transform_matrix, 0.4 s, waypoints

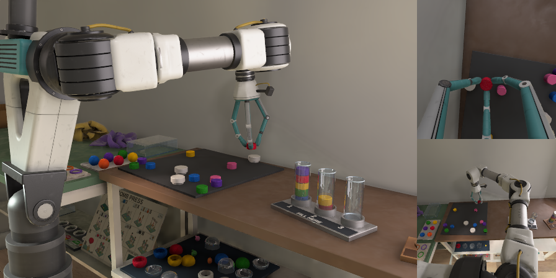R 686 -4 85, 11 -3 -99, -94 31 -11, 27, tips 0 -20 199, 17 10 199, -17 10 199. Base. Camera -293 -916 388, 64 73 -21, 75 -66 0
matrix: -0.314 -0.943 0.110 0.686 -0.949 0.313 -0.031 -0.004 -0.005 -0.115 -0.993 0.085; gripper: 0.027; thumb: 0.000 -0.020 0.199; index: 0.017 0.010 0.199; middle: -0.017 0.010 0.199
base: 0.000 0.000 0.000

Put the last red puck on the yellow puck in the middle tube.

matrix: -0.314 -0.944 0.099 0.618 -0.949 0.312 -0.032 -0.163 0.000 -0.104 -0.995 0.118; gripper: 0.012; thumb: 0.000 -0.015 0.198; index: 0.010 0.006 0.197; middle: -0.010 0.006 0.197
